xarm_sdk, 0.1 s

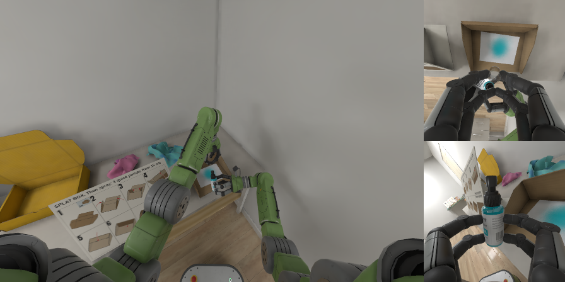R 482 -4 103, -1 98 -18, 84 -9 -53, 27, tips 18 -23 130, 18 20 130, -18 21 130, -18 -23 130. L 558 14 216, 0 0 -100, 53 -85 0, 13, tips 18 15 145, 18 -15 146, -18 -2 144, -18 7 145. Base. Camera 116 0 779, 72 1 -70, 1 -100 0
right.set_servo_cartesian([481.8, -4.2, 102.8, -108.2, -55.9, 15.8])
right.set_gripper_position(184)
right.move_thumb(18.4, -23.1, 129.9)
right.move_index(18.4, 20.2, 130.0)
right.move_middle(-18.4, 20.8, 129.5)
right.move_ring(-18.4, -22.6, 130.0)
left.set_servo_cartesian([557.6, 14.3, 216.3, 180.0, -0.1, 32.1])
left.set_gripper_position(90)
left.move_thumb(18.0, 14.5, 145.0)
left.move_index(18.4, -14.8, 145.7)
left.move_middle(-18.4, -2.3, 144.4)
left.move_ring(-18.4, 6.5, 145.2)
base.move(0.0, 0.0, 0.0)

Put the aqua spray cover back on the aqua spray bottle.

right.set_servo_cartesian([483.6, -3.8, 106.5, -108.6, -63.3, 16.2])
right.set_gripper_position(85)
right.move_thumb(18.5, -3.9, 118.4)
right.move_index(18.4, -9.3, 108.8)
right.move_middle(-18.4, -8.3, 109.9)
right.move_ring(-18.4, 8.7, 108.9)
left.set_servo_cartesian([546.3, 9.5, 217.0, 180.1, 0.0, 32.1])
left.set_gripper_position(1)
left.move_thumb(18.1, -16.5, 126.1)
left.move_index(19.4, 31.1, 111.7)
left.move_middle(-18.4, 38.7, 109.0)
left.move_ring(-18.4, -37.0, 109.3)
base.move(0.0, -0.1, 0.0)
